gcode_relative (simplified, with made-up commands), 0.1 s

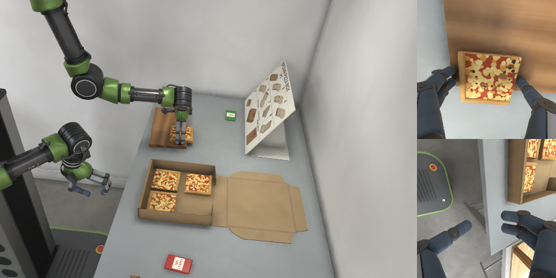R 268 -61 916, 46 0 -89, 89 1 46, 45, tips 0 -32 130, 12 31 131, -12 31 131. L 492 376 858, 0 0 -100, -7 100 0, 110, tips 0 64 145, 12 -63 147, -12 -63 147. Base. Camera 599 -809 1828, 1 77 -64, 99 6 9

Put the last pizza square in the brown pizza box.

T1 G91 G1 X0.0 Y0.0 Z0.0 A0.0 B0.0 C0.0 S45.7
T2 G91 G1 X0.0 Y0.0 Z0.0 A0.0 B0.0 C0.0 S109.5
